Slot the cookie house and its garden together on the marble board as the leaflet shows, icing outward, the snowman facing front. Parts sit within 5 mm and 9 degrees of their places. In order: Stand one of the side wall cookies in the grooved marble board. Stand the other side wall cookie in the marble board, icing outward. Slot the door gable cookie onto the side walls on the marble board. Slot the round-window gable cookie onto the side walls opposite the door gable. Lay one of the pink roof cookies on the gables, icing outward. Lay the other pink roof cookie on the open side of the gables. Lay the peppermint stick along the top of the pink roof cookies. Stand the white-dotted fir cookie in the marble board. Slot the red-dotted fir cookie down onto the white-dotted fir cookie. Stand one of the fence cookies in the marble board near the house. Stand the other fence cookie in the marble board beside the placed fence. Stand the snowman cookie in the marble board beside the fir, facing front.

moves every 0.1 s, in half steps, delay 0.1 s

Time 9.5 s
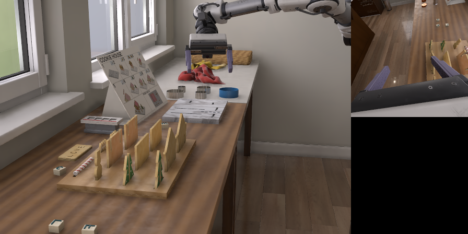C515 R519558590501564424400500498110e601504602

B538544477
B538544476
B537543476
B536543477
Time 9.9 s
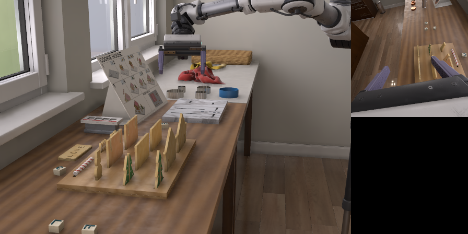C515 R498558585496564424400500505110e580504591

B535542478
B534540479
B533538480
B531536481
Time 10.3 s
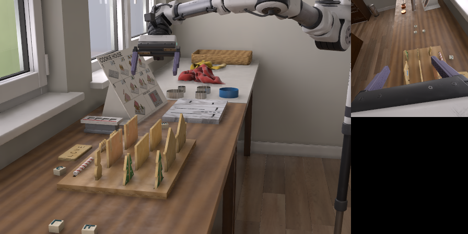C515 R479558582491564424401500512110e561504583

B529533482
B526530483
B523527485
B520524487
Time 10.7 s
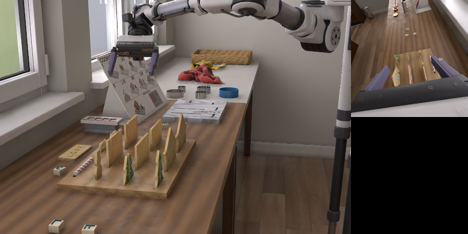C515 R463558581487564425401500517110e545504577

B517521490
B513517492
B510512493
B507508495
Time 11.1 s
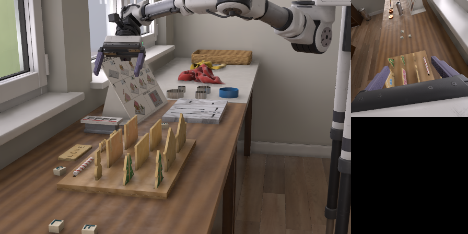C515 R455558580485565425402500519110e537504574

hold
hold
hold
hold
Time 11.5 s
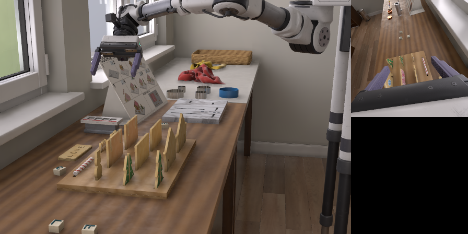C515 R454558580485564425402500520110e536504574

hold
hold
hold
R501510503500500500460
R500526507500500500460
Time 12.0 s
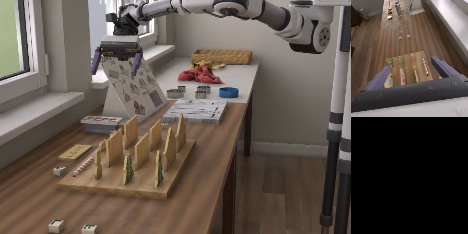C515 R454558580485564425402500520110e536504574

R501552513500500500460
R503572518
R502590523500502500460
R501602524500502500460
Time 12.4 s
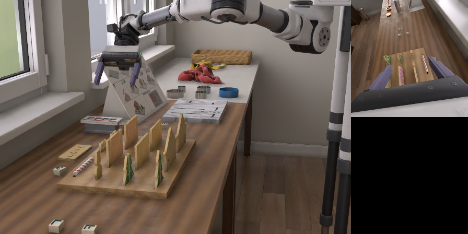C515 R454570583485564425402500520083e532512575

R500600519500500500460
R499590509500500500460
R498570499500500500469
R497550493
